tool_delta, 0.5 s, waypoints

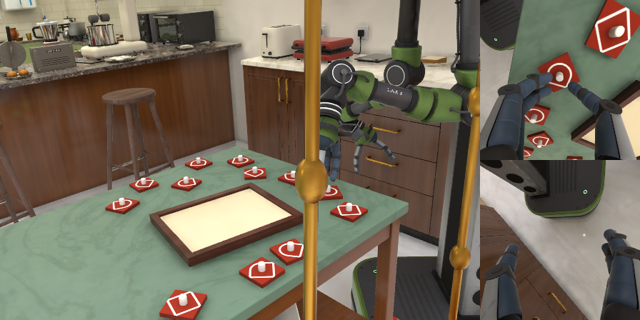R 490 682 1607, 26 90 -35, -96 28 -1, 126, tips 0 -75 146, 12 74 147, -12 74 147. L 178 437 963, 0 100 0, -50 0 -86, 24, tips 0 21 145, 12 -20 147, -12 -20 147. Base. Camera 1293, -3 36 93, 100 7 0

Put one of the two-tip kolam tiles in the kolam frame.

R500500500 L499499516500500500491t500496500i500504500m500505500 B500500500
